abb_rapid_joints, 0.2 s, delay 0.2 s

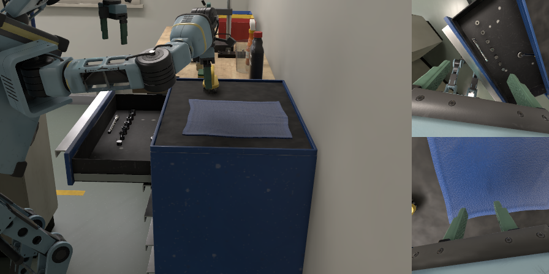R joints 127 57 -80 83 87 -110 65, 546 -430 219, 1 -10 -99, -64 -76 7, 51. L joints 152 0 -91 76 -56 97 -102, 426 -69 327, 0 0 -100, 0 -100 0, 110. Torso joints 398. Camera -463 -1467 654, 64 66 -40, 72 -69 1
T_ROB_R: MoveAbsJ [126.8,56.7,-80.5,82.6,87.1,-109.8,64.8], vmax, fine, tool0;
T_ROB_R: g_MoveTo 51.1;
T_ROB_L: MoveAbsJ [152.0,0.0,-90.8,76.2,-56.1,97.1,-101.8], vmax, fine, tool0;
T_ROB_L: g_MoveTo 110.0;
Set_torso [398.2];

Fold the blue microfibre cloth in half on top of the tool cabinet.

T_ROB_R: MoveAbsJ [127.7,47.2,-86.0,80.8,89.5,-105.5,78.1], vmax, fine, tool0;
T_ROB_R: g_MoveTo 34.1;
T_ROB_L: MoveAbsJ [152.2,-0.1,-90.7,75.9,-56.1,97.3,-101.9], vmax, fine, tool0;
Set_torso [397.1];
